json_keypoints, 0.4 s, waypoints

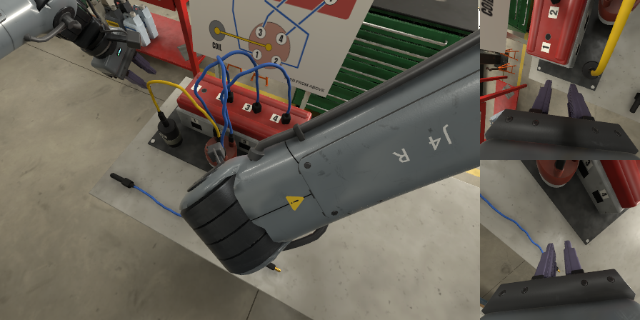R 341 -41 175, 20 -14 -97, 41 -89 21, 20. L 700 157 228, 20 -34 -92, -81 48 -35, 33. Base. Head -10 64. Camera 221 -11 636, 43 -8 -90, -17 -98 0
{"right": {"points": [317.2, -24.7, 291.1, 333.3, -23.7, 170.5, 349.5, -59.1, 179.0]}, "left": {"points": [676.8, 197.3, 338.5, 679.0, 169.2, 218.9, 721.7, 144.0, 237.3]}, "base": [0.0, 0.0, 0.000], "head": [-0.175, 1.116]}

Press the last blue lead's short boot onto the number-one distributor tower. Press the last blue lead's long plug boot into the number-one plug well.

{"right": {"points": [307.2, -20.4, 275.6, 292.5, -30.2, 154.6, 318.3, -68.3, 163.6]}, "left": {"points": [614.5, 231.9, 308.9, 631.1, 233.6, 186.9, 674.4, 203.3, 205.1]}, "base": [0.3, 0.0, 0.000], "head": [-0.177, 1.116]}
